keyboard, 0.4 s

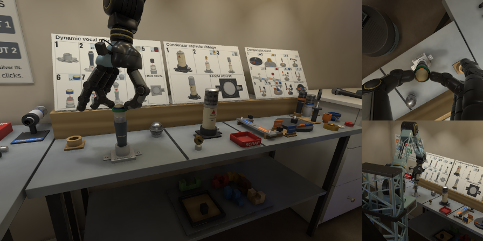R -172 138 494, -5 98 -21, -97 0 23, 31, tips 0 -30 158, 30 97 176, 0 25 160, -30 103 174. Camera 293, 1 33 95, 100 -3 0

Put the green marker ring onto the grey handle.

> f9 x15
